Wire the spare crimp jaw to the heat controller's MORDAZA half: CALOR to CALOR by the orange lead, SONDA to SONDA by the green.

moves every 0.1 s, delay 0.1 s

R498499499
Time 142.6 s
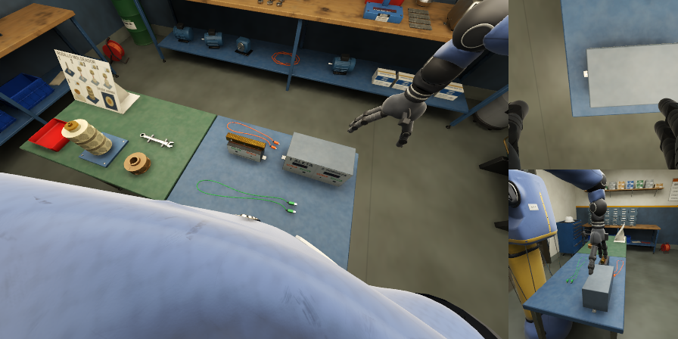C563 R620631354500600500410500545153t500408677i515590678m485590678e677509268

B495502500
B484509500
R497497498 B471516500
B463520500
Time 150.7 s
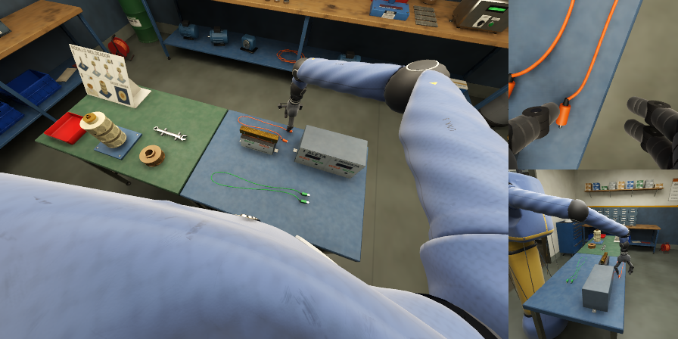C563 R555701434500600509506491599081t500447677i515551678m485551678e601570339

hold
hold
hold
R493499493501500500500e500499501
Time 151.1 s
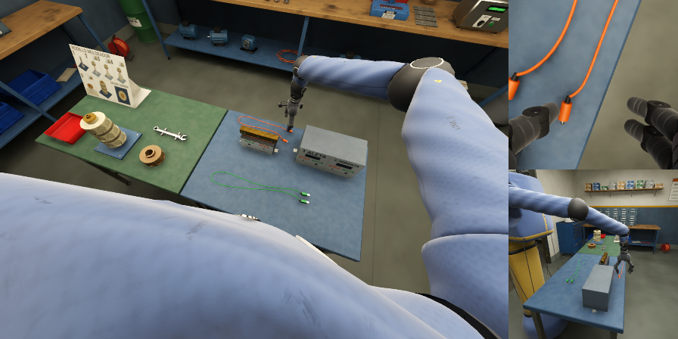C563 R555700434500600509506491599081t500447677i515551678m485551678e602569339

R487498485502500500500
R482498479503500499500
R480498476503500500500
R478501474502500500500
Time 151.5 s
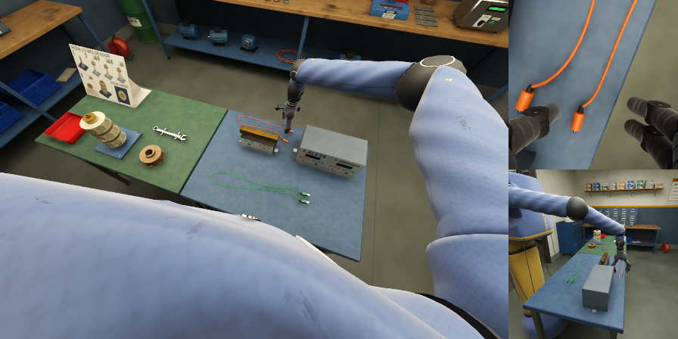C563 R549699428501599512506488599081t500447677i515551678m485551678e606567338

R479503476501500500500e503504498
R483509482
R488513489
R494514494500500500500
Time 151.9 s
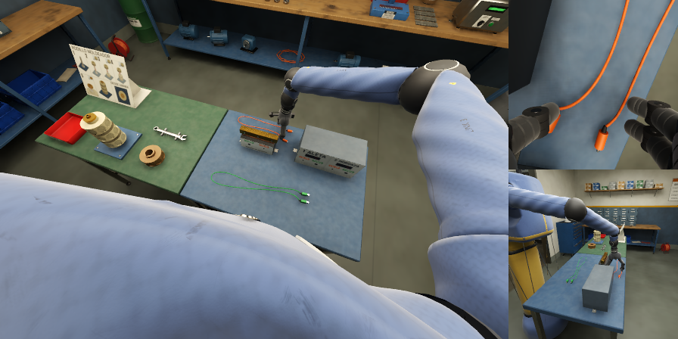C563 R542702419501599514506486599081t500447677i515551678m485551678e609569337

R498510498
R502505499
R504501499
R506499500
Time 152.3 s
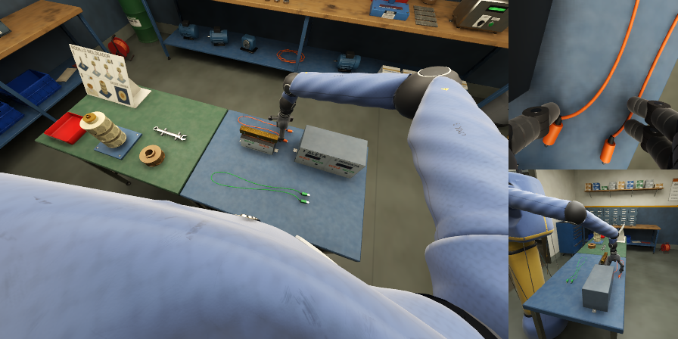C563 R542706418501599514506486599081t500447677i515551678m485551678e608572336

R506499499
R507499499
R507498499
R506495499
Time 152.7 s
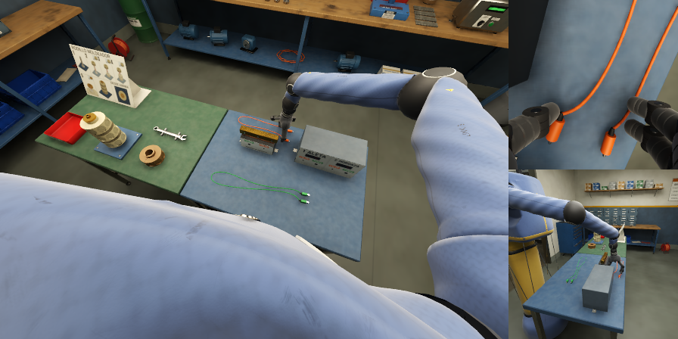C563 R545706418501599514506486599081t500447677i515551678m485551678e611572336

R503491499
R500489499e499492502
R498488499e499492502
R497487500
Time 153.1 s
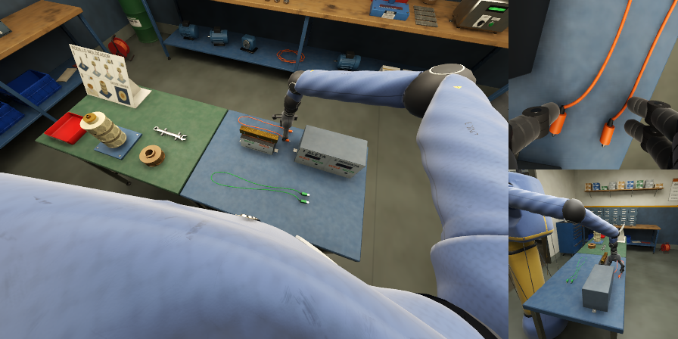C563 R546703418501599514506486599081t500447677i515551678m485551678e612570335

R498488499
R498491500
hold
hold
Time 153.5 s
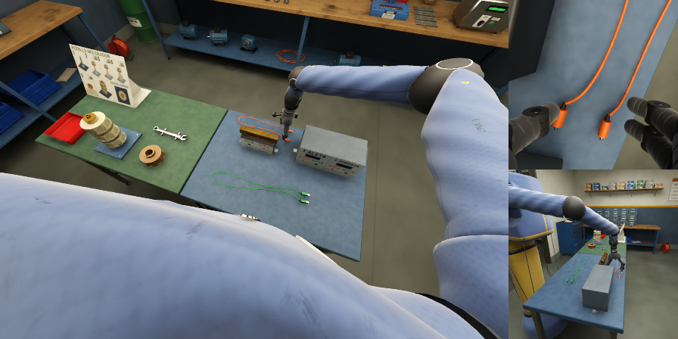C563 R546699418501599514506486599081t500447677i515551678m485551678e613567335

hold
R499499499
R499498499t500504500i500496500m500496500
R499492499499503500500t500511491i500488488m500488488
R499485497497507501500t500512488i500488488m500488488
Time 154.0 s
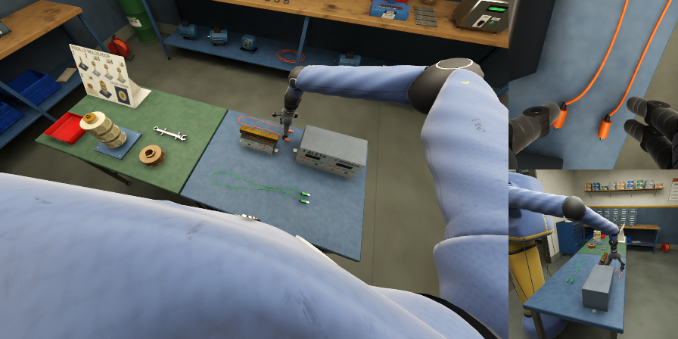C563 R546699418501599514507486599077t500449676i515549677m485549677e613567335

R500483492496512501500t500512485i500487485m500487485
R502486487495514501500t500511489i500489491m500489491
R503493484494515501500i500490495m500490495e501503499
R503502483494515501500i500498498m500498498e501507498
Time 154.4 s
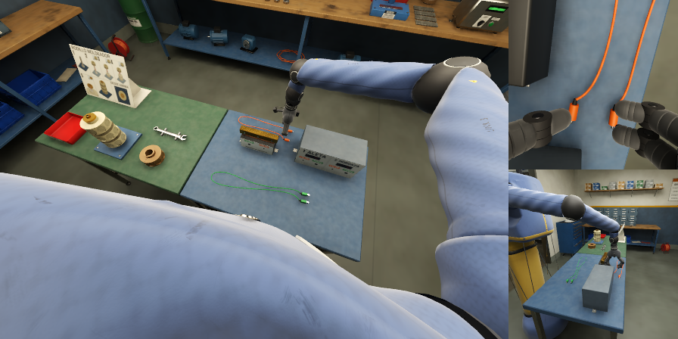C563 R547693414501600508524492597043t500466660i515531661m485531661e615566335

R502512485494514501500t500503500i500497500m500497500
R501519489495511501500t500503500i500498500m500498500
R500521494497507500500t500495504i500497499m500497499
R500520497t500502500i500499500m500499500
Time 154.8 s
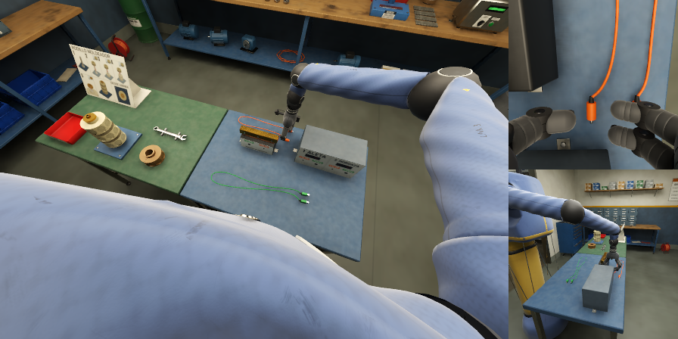C563 R548699409500600500542500591035t500470659i515527660m485527660e615571334

R499515498
R499511499
R498506499
hold
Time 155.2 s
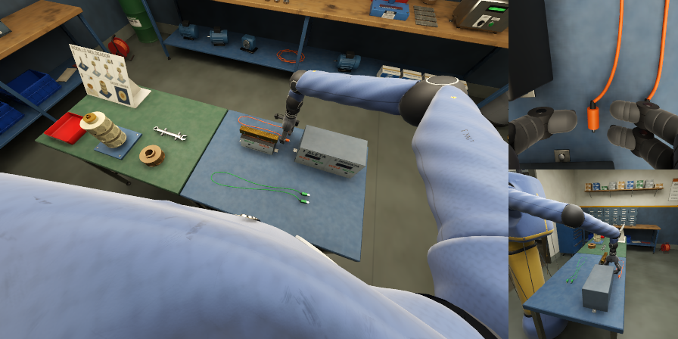C563 R548706408500600499543501590033t500471659i515527660m485527660e613576333

hold
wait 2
R497504500
R496510501501499500500
R496513501e492507502
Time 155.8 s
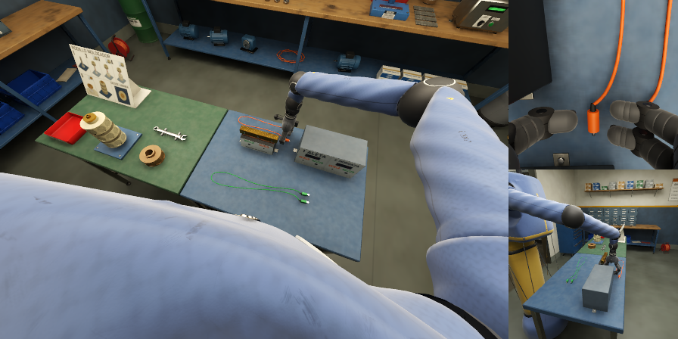C563 R548707408500600500543500590033t500472659i515527660m485527660e613577333

R497512500
R498509499
R499507499
hold
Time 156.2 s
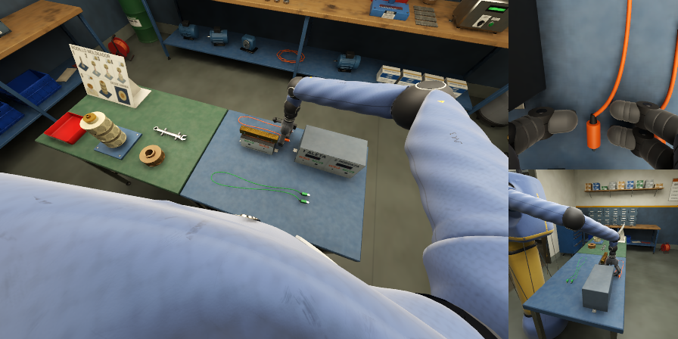C563 R547712409500600500542500591033t500472659i515527660m485527660e611579334

hold
R499500499
hold
Rt500503500i500496500m500496500
Rt500504500i500495500m500495500
Rt500504500i500495500m500495500
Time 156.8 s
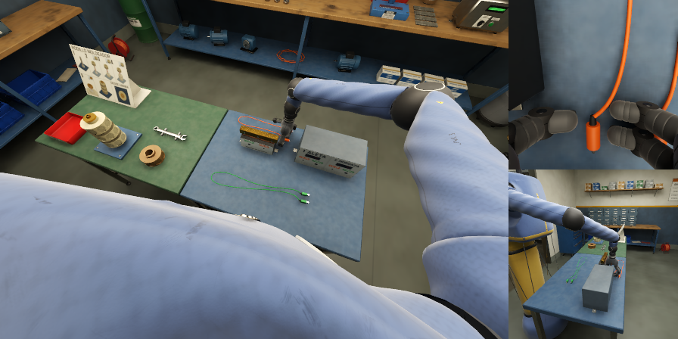C563 R547713409500600501542499591032t500472659i515526660m485526660e611580334

Rt500503500i500495500m500495500
Rt500503500i500495500m500495500
Rt500503500i500495500m500495500
Rt500503500i500495500m500495500
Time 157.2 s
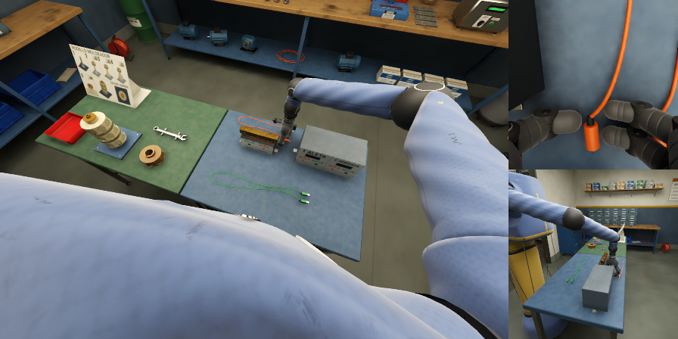C563 R547713409500600500542500591021t500476658i515520660m485520660e611580334

Rt500504500i500495500m500495500
Rt500504500i500495500m500495500
Rt500499500i500495500m500495500
Ri500495500m500501500
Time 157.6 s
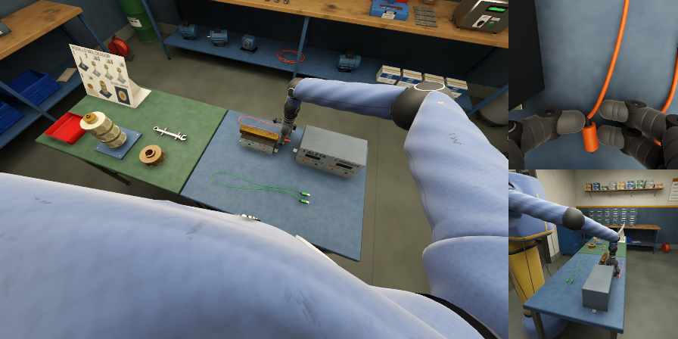C563 R547713409500600500542500591012t500480659i515515660m485514660e611580334

Ri500495500
Ri500495500
Ri500495500
Ri500495500
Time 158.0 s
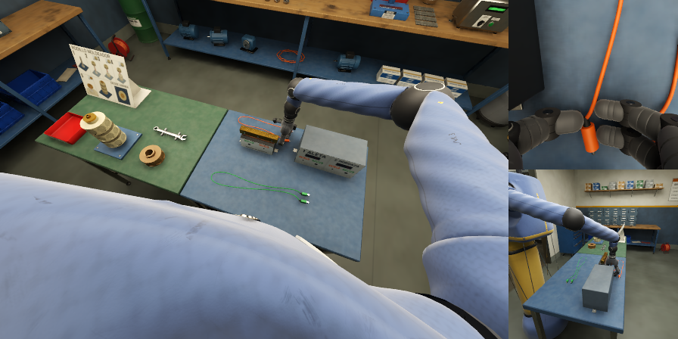C563 R547713409500600500542500591012t500478659i515510660m485515660e611580334

Ri500495500
Rt500503500i500499500
Rt500507498i500498498m500497499
Rt500510496i500496496m500494497
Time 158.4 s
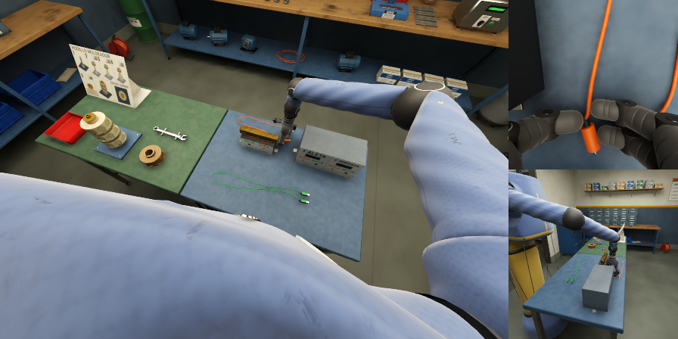C563 R547713409500600500542500591011t500478659i515506660m485515660e611580334

Rt500511495i500493496m500492496
Rm500493497
Rm500494498
Rt500506498m500495499
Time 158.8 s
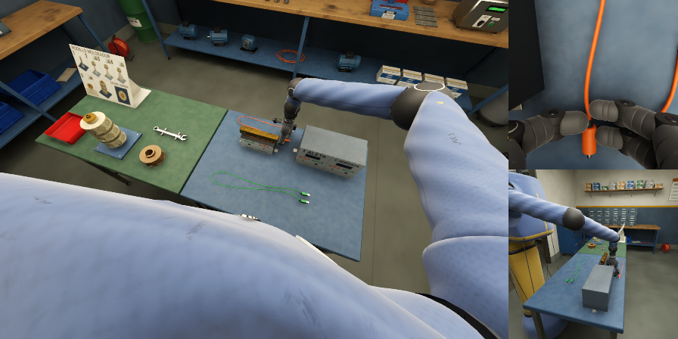C563 R547713409500600500542500591002t500484657i515504658m485512658e611580334

Ri500496499
Rt500505498m500496499
R499499499t500507497i500495498m500494498
R501493498t500508496i500494497m500493498
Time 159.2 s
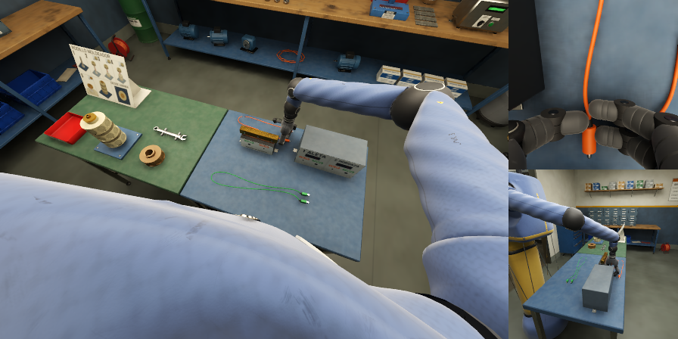C563 R547713409500600500542500591002t500484658i515504659m485512659e611580334

R503486496t500509496
R505478492500497500500t500506497i500496498m500495498
R506473485499492501500t500504498i500497499m500497499
R505473474499487502500m500496499e525479492
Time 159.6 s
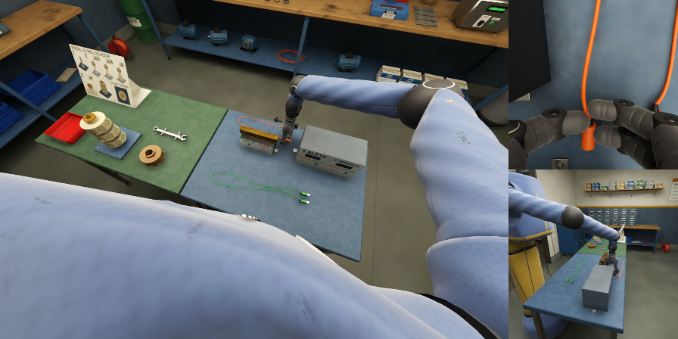C563 R549708407500600501541499591000t500485658i515503659m485511659e615577332

R503479464499484502500t500505497i500496498
R497485457499486501500t500507497i500495498m500495498
R490491454499490501500t500508496i500494497m500494497e520496489
R485494453499493501500i500493497m500493497e514498492
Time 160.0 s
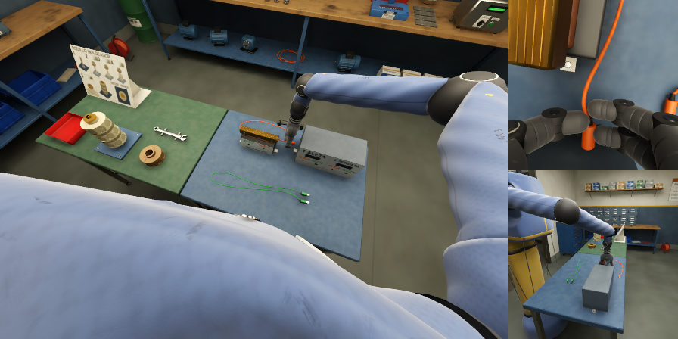C563 R550699393498600500522500598000t500484658i515503660m485511660e626570328

R484496454499495500500t500510495i500492496m500492497e511501493
R482495455498495500500t500508495i500494496m500493497e507502495
R481493456498493501500t500509495i500493496m500492497e506500496
R480491460499488501500t500510494m500492496
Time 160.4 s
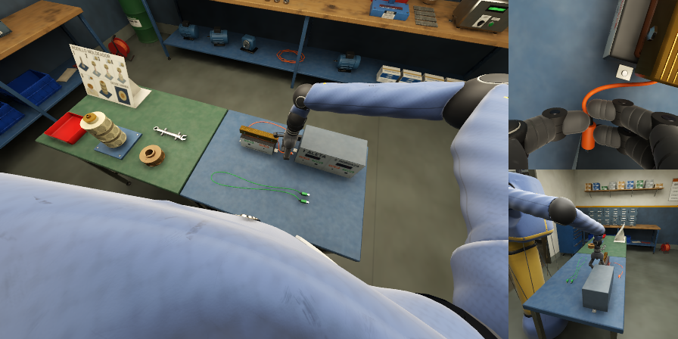C563 R544697373497600500513501599000t500485659i515503660m485511660e632569325

R479489465499483502500
R479487472498481502500t500509495i500494496
R481486478498481502500t500508496m500493497
R480486483498481502500t500509495e492489507
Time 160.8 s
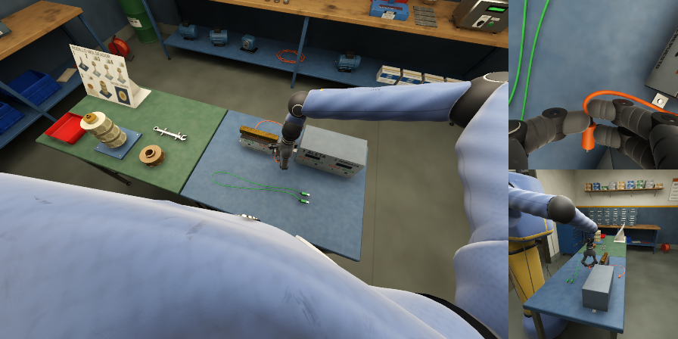C563 R536693359496600498490502600000t500485659i515503660m485511660e633567325

R479486486498480502500t500506497i500496498m500495498
R477487489499480502500t500505497
R475489491499481502500
R474493496499481502500
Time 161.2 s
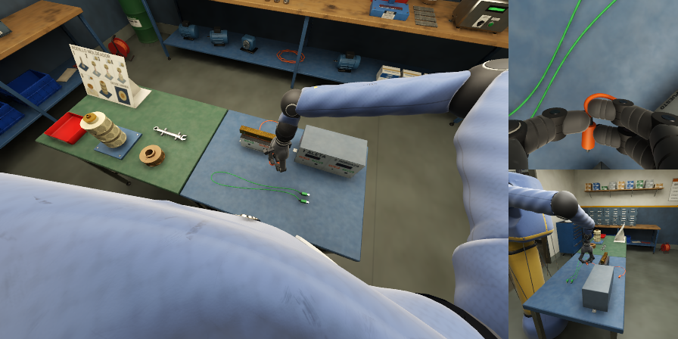C563 R527688352494600495462502592000t500485659i515503661m485511660e628562328

R472497499498480502500
R471501503498480502500t500506497e472497515
R472504506499481502500i500495497
R474506507500481502500t500508496i500495496m500494497
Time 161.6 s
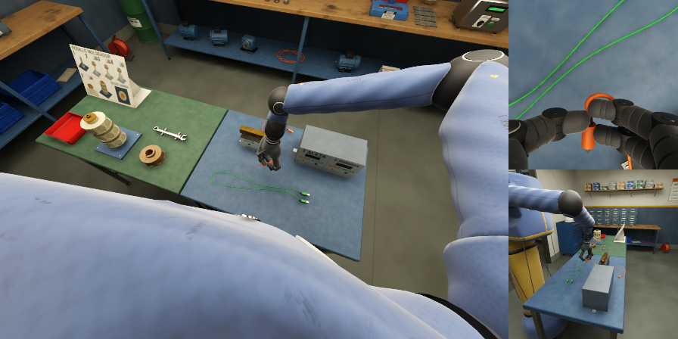C563 R516687351493599491437503577000t500485659i515503661m485511660e618561334

R476509507500481502500t500508495i500494496m500493497
R479513510500481502500t500509494i500493495m500492496
R483518512499481502500t500510494m500491496
R493523514499483502500e482506506
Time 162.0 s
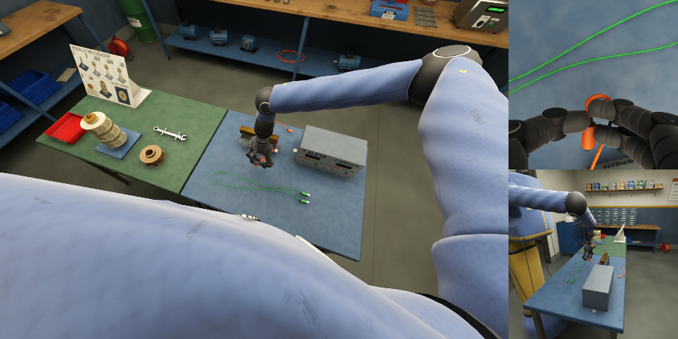C563 R506691355493599488417501556000t500485659i515503661m485511660e607562339

R502527517500487501500
R507522521501493501500
R509515523
R509507522
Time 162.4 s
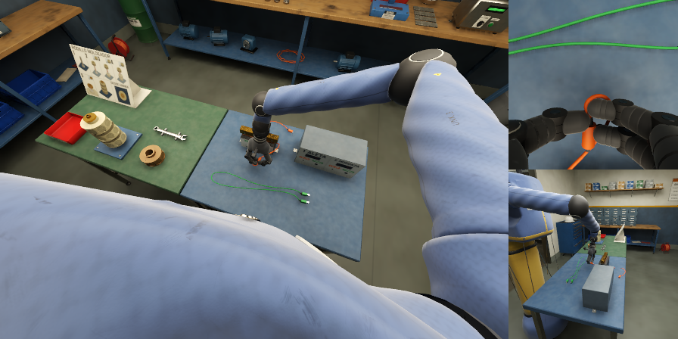C563 R506701362494599485408500539000t500485659i515503661m485511660e601566341

R506503517t500509495m500492496
R503500509t500506497i500496497m500494498
Rt500505497m500495498
hold
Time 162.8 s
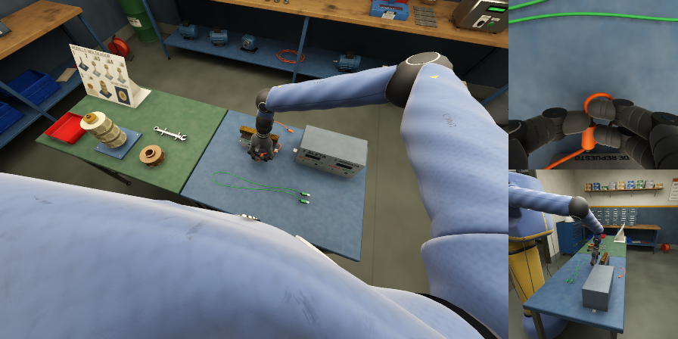C563 R509704370494599486408500539000t500485659i515503661m485511660e600567341

hold
R500497502505497498500
R500496505509495496500
R500495506508495496500
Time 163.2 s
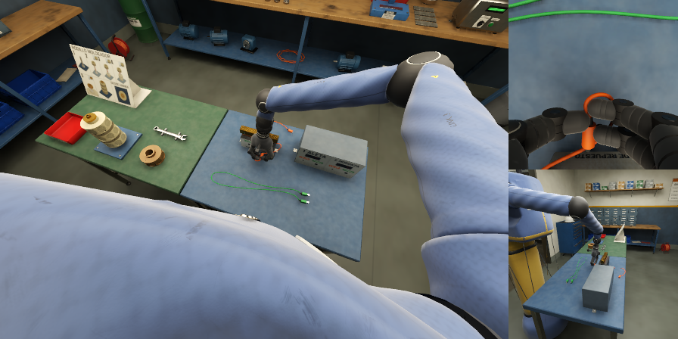C563 R509703370495599489407499538000t500485659i515503661m485511660e600566341

R501496505506497497500
R500498503
hold
hold
